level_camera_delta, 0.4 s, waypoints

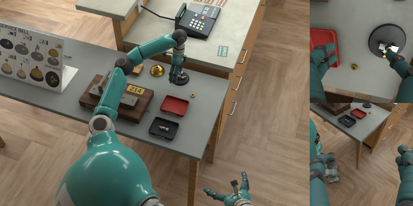R 199 1249 599, -19 56 81, 95 -11 30, 126, tips 0 -75 146, 12 74 147, -12 74 147. L 46 1431 1307, -6 99 -16, 38 17 91, 91, tips 0 55 145, 12 -54 147, -12 -53 146. Base. Camera 1520, -4 79 62, 100 5 0

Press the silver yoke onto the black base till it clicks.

R500500500 L500511499499500499499t500500500i500500500m500500500 B500500500
